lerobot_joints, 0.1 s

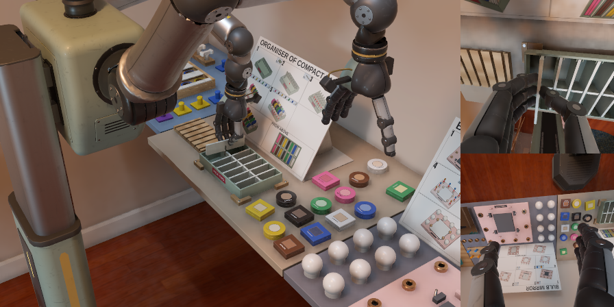R joints 3 138 -3 107 -74 46 21, 390 -502 425, 0 0 -100, 0 100 0, 126, tips 0 -75 145, 23 74 147, 0 74 147, -23 74 147. L joints 97 16 -119 100 -69 7 -98, 461 97 76, -10 11 -99, -1 -99 -11, 0, tips 0 11 144, 23 -6 146, 0 -6 146, -23 -6 146. Torso joints 775. Base. Camera -323 -1212 1020, 43 72 -55, 85 -53 -3
{"right_j1.pos": 3.2, "right_j2.pos": 137.8, "right_j3.pos": -3.4, "right_j4.pos": 106.8, "right_j5.pos": -73.5, "right_j6.pos": 45.5, "right_j7.pos": 20.8, "right_grip.pos": 100, "right_thumb_x.pos": 0.0, "right_thumb_y.pos": -75.3, "right_thumb_z.pos": 145.1, "right_index_x.pos": 23.0, "right_index_y.pos": 73.7, "right_index_z.pos": 146.7, "right_middle_x.pos": 0.0, "right_middle_y.pos": 73.7, "right_middle_z.pos": 146.7, "right_ring_x.pos": -23.0, "right_ring_y.pos": 73.7, "right_ring_z.pos": 146.7, "left_j1.pos": 96.9, "left_j2.pos": 15.9, "left_j3.pos": -119.2, "left_j4.pos": 99.6, "left_j5.pos": -68.8, "left_j6.pos": 6.9, "left_j7.pos": -98.3, "left_grip.pos": 0, "left_thumb_x.pos": 0.0, "left_thumb_y.pos": 11.0, "left_thumb_z.pos": 143.9, "left_index_x.pos": 23.0, "left_index_y.pos": -5.7, "left_index_z.pos": 146.0, "left_middle_x.pos": 0.0, "left_middle_y.pos": -5.7, "left_middle_z.pos": 145.8, "left_ring_x.pos": -23.0, "left_ring_y.pos": -5.6, "left_ring_z.pos": 146.4, "t1.pos": 774.8, "forward.pos": 0.0, "left.pos": 0.0, "turn_left.pos": 0.0}

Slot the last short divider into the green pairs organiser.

{"right_j1.pos": 3.2, "right_j2.pos": 137.8, "right_j3.pos": -3.4, "right_j4.pos": 106.7, "right_j5.pos": -73.5, "right_j6.pos": 45.5, "right_j7.pos": 20.8, "right_grip.pos": 100, "right_thumb_x.pos": 0.0, "right_thumb_y.pos": -75.3, "right_thumb_z.pos": 145.1, "right_index_x.pos": 23.0, "right_index_y.pos": 73.6, "right_index_z.pos": 146.8, "right_middle_x.pos": 0.0, "right_middle_y.pos": 73.6, "right_middle_z.pos": 146.8, "right_ring_x.pos": -23.0, "right_ring_y.pos": 73.6, "right_ring_z.pos": 146.8, "left_j1.pos": 96.8, "left_j2.pos": 15.8, "left_j3.pos": -119.3, "left_j4.pos": 99.2, "left_j5.pos": -68.7, "left_j6.pos": 6.9, "left_j7.pos": -98.6, "left_grip.pos": 0, "left_thumb_x.pos": 0.0, "left_thumb_y.pos": -12.8, "left_thumb_z.pos": 130.7, "left_index_x.pos": 23.0, "left_index_y.pos": 7.7, "left_index_z.pos": 139.8, "left_middle_x.pos": 0.0, "left_middle_y.pos": 6.3, "left_middle_z.pos": 140.4, "left_ring_x.pos": -23.0, "left_ring_y.pos": 7.7, "left_ring_z.pos": 140.1, "t1.pos": 774.8, "forward.pos": 0.0, "left.pos": -0.2, "turn_left.pos": 0.0}
